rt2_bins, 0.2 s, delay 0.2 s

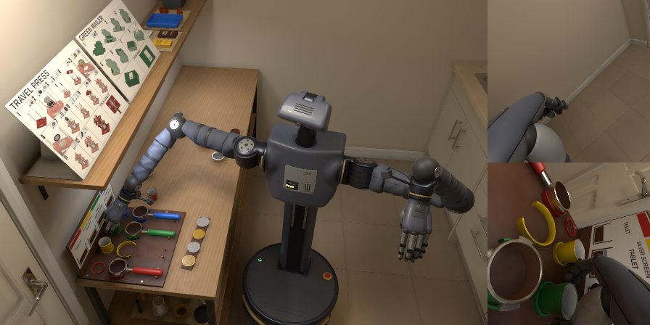R 309 -777 59, -1 -47 -88, 100 -1 0, 62, tips 15 8 124, 24 84 125, 7 85 125, -10 40 63, -21 39 58. L 420 351 485, 0 0 -100, -100 0 0, 96, tips 15 12 123, 21 -106 124, 4 -106 125, -13 -107 122, -28 -104 102. Base. Camera 1251 115 1440, -72 -22 -66, -28 96 -1

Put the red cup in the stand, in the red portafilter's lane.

0 120 131 144 128 128 114 91 128 128 128 128 128 128 128 128 128 128 128 129 128 128 128 128 128 128 128 128 128 0 128 128 128 128 128 128 128 128 128 128 128 128 128 128 128 128 128 128
